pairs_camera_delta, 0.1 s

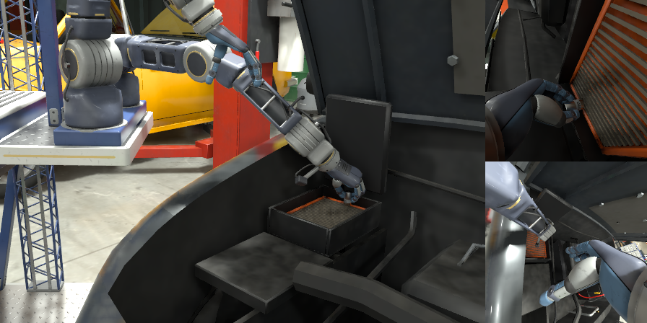R -21 -173 1032, -3 96 29, 100 1 5, 81, tips 13 -10 103, 18 89 104, 3 90 105, -11 90 102. L 273 88 1258, 18 63 76, -91 -18 36, 13, tips 13 -27 104, 20 -54 105, 5 -52 105, -9 -34 53. Camera 1182, 3 -96 -29

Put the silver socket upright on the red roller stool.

R: position x=+0 y=+0 z=+0 rotation rx=+0.0 ry=+0.0 rz=-0.1 | L: grip=-13 thumb thumb_x=+0 thumb_y=-7 thumb_z=-1 index index_x=+0 index_y=+3 index_z=-1 middle middle_x=+0 middle_y=+3 middle_z=-1 ring ring_x=+0 ring_y=+0 ring_z=-1
